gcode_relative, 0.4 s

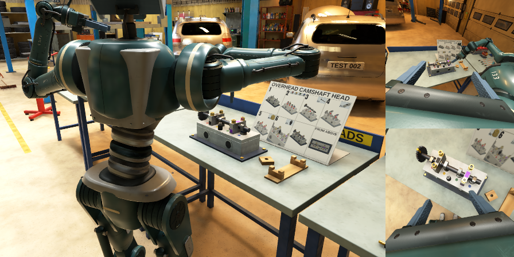R 419 -127 256, 45 12 -89, 24 -97 -1, 90. L 239 270 531, 55 -77 -31, -81 -58 0, 110. Base. Camera -661 -530 554, 84 41 -35, 43 -90 -1

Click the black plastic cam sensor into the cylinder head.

M2
